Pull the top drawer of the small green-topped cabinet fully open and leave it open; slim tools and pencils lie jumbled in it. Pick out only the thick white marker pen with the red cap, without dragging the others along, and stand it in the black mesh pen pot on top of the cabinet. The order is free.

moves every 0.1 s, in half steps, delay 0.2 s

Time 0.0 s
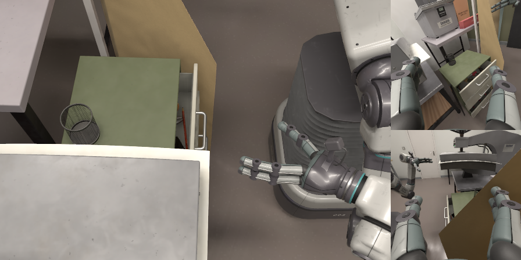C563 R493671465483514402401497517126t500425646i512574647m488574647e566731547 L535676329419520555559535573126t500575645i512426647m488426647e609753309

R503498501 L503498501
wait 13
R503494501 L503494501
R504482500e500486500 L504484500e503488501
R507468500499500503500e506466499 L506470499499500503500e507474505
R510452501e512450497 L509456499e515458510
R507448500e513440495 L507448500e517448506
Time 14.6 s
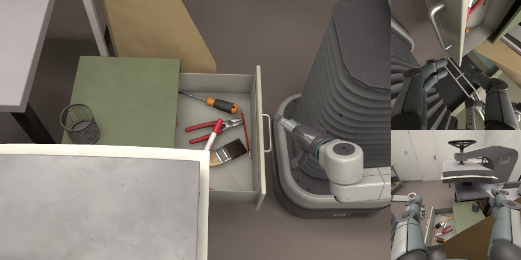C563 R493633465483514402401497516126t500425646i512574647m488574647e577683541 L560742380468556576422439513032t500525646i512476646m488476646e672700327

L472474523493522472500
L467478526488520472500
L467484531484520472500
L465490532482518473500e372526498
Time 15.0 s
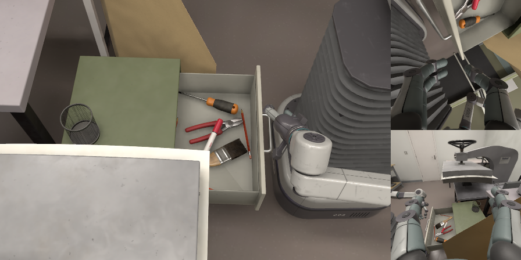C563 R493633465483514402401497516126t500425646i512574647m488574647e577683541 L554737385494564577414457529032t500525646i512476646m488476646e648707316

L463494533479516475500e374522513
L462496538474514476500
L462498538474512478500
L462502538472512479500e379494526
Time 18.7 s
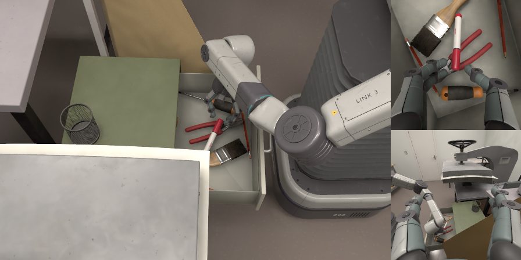C563 R493633465483514402401497516126t500425646i512574647m488574647e577683542 L519776401486593467409501541032t500525646i512476646m488476646e558686338

L500512493t500495500i500504500
L500506496t500495500i500504500m500505500
L502500499t500495500i500504500m500505500
Lt500495500i500504500m500505500
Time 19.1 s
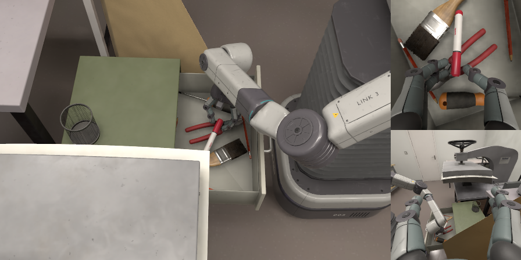C563 R493633465483514402401497516126t500425646i512574647m488574647e577683542 L519780400485593467409500541023t500520646i512480646m488480646e559687338

Lt500495500i500504500m500505500
Lt500500499i500504501m500499500
Lt500501499i500504500m500500499
Li500505500
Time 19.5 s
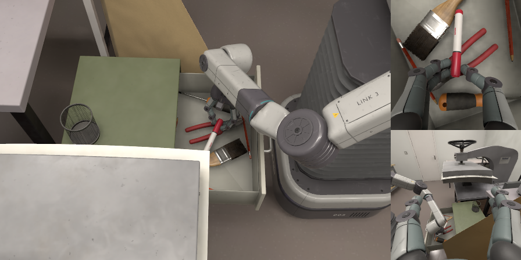C563 R493633465484514402401497516126t500425646i512574647m488574647e577683542 L519780400485593467409500541016t500517646i512484646m488483647e559687338

Li500506500
Lt500497499i500502499m500502499
Lt500491497i500505497m500506498
Lt500485495i500508496m500510497
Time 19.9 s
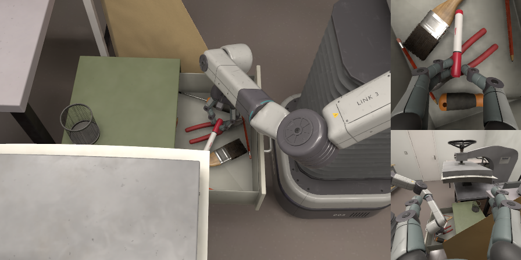C563 R493633465484514402401497516126t500425646i512574647m488574647e577683542 L519780400485593467409500541016t500519645i512488647m488483646e559687338

L502490499t500485494i500510496m500511497
L502480499m500511496
L502470499i500511496m500512496
L502462499
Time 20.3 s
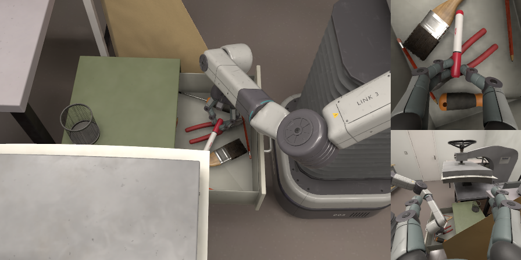C563 R493634465484514402401497516126t500425646i512574647m488574647e577683542 L519779400485593467409500541013t500515645i512488646m488484646e559686337

L501448502
L501436502
L504434502
L504440502
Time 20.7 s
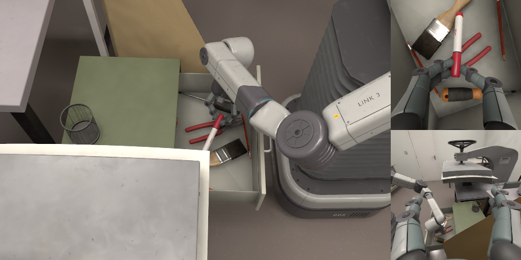C563 R493633465484514402401497516126t500425646i512574647m488574647e577683542 L519770400485593468409500541012t500516645i512488646m488484646e557683334

L503456501
L501470502
L502486499
L502494499
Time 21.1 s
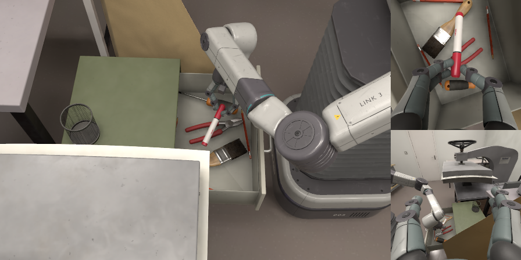C563 R493633465484514402401497516126t500425646i512574647m488574647e577683542 L519759401485593468409500541012t500516645i512488646m488484646e555679333

hold
hold
L496492498501498502500
L491486496502494503500
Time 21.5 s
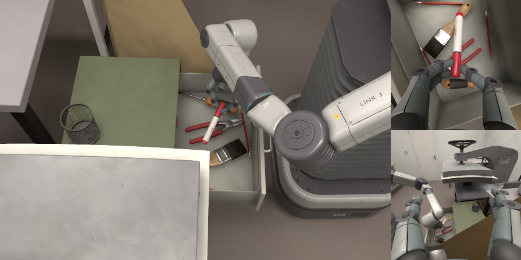C563 R493633465484514402401497516126t500425646i512574647m488574647e577683542 L519758401485593467409500541012t500516645i512488646m488484646e555679333

L482474492502486508500
L471464489504480514500
L460452486506476518500
L453444486508472521500
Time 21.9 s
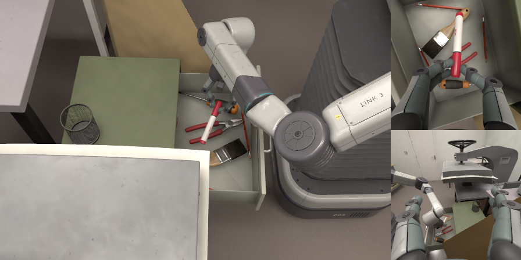C563 R493633465484514402401497516126t500425646i512574647m488574647e577683542 L515753400482593468406494533012t500516645i512488646m488484646e555677331

L452444484508470521500
L450442485508470521500
L448440486507470524500
L450444485506470522500
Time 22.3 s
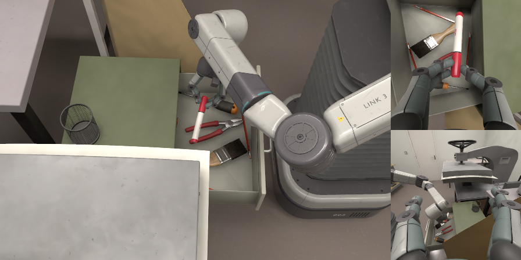C563 R493633465484514402401497516126t500425646i512574647m488574647e577683542 L503741397475591468403477510012t500516645i512488646m488484646e553673329

L448442486507468524500e482466506
L448444486505470525500e481460507
L446444487505472525500e481462511
L449446488504472523500e480458514
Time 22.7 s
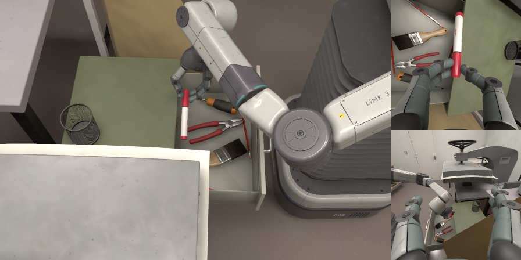C563 R493633465483514402401497516126t500425646i512574647m488574647e577683542 L491729394467588465409460486012t500516645i512488646m488484646e550666329

L447444489503472526500e479462516
L446446490503472526500e481464520
L445448488503472526500e480460525
L444446491502472527500e480454530
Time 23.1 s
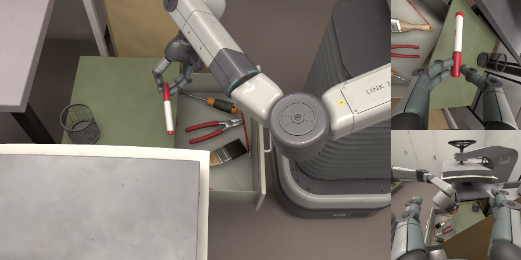C563 R493634465484514402401497516126t500425646i512574647m488574647e577683542 L479717391459582459423445467012t500516645i512488646m488484646e546658331

L444450491502472527500e482456536
L445452493502474527500e483458538
L448456491504474528500e487462533
L449462488510474529500e491478528
